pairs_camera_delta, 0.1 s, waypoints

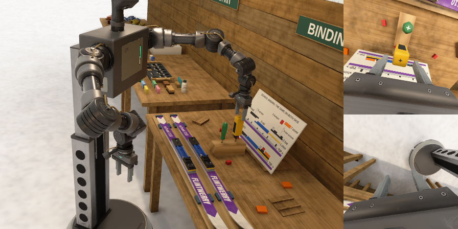R -205 264 1439, -8 90 44, -77 -33 54, 58. L 377 4 1832, -7 90 44, -28 -44 85, 68. Base. Camera 1836, 8 -90 -44

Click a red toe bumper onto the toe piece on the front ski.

R: position x=+0 y=+0 z=+0 rotation rx=+0.0 ry=+0.8 rz=+0.3 | L: position x=-7 y=-52 z=+54 rotation rx=+1.5 ry=-13.9 rz=-6.7 grip=-18 | base forward=+0 left=+0 turn_left=+0.0
